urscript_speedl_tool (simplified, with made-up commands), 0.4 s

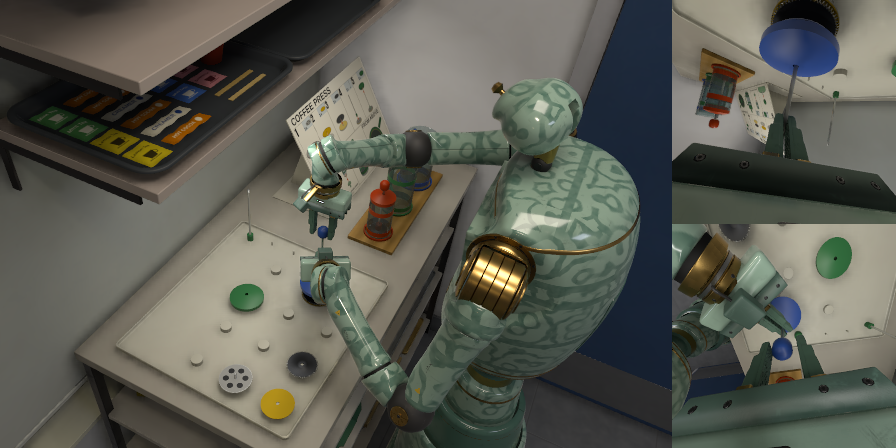R 29 940 1033, -1 100 0, -92 -1 39, 34. L 31 1026 1036, -8 47 88, -100 -1 -9, 5. Base. Camera 1165, 4 66 75, 100 -6 0

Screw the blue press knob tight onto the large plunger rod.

right: speedl(in_tool([0.001, -0.001, 0.001, 0.02, 0.00, -0.03]), a=5)
right: rq_move(208)
left: speedl(in_tool([0.000, 0.000, 0.000, 0.00, 0.00, 0.00]), a=5)
left: rq_move(252)
set_base([0.000, 0.000, 0.000])
